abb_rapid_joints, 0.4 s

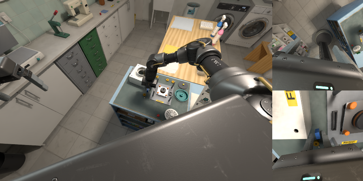R joints 75 33 -110 87 -60 -12 -1, 503 -269 46, 0 1 -100, -57 -82 -1, 28. L joints -47 137 72 128 -81 32 172, 411 280 453, 0 0 -100, 0 -100 0, 110. Torso joints 942. Base. Head -20 58. Camera 115 -23 743, 50 -18 -85, -34 -94 0
T_ROB_R: MoveAbsJ [74.5,32.6,-110.2,87.3,-60.5,-11.6,-1.3], vmax, fine, tool0;
T_ROB_R: g_MoveTo 28.0;
T_ROB_L: MoveAbsJ [-47.3,137.1,72.4,127.7,-81.1,31.7,172.5], vmax, fine, tool0;
T_ROB_L: g_MoveTo 110.0;
Set_torso [941.6];
Set_base [0.0,0.0,0.0];
Set_head [-19.9,58.0];

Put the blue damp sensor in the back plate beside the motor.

T_ROB_R: MoveAbsJ [74.3,32.6,-110.2,87.1,-60.4,-11.6,-1.4], vmax, fine, tool0;
T_ROB_R: g_MoveTo 0.0;
T_ROB_L: MoveAbsJ [-47.4,137.1,72.4,127.7,-81.1,31.7,172.4], vmax, fine, tool0;
Set_head [-19.8,58.0];
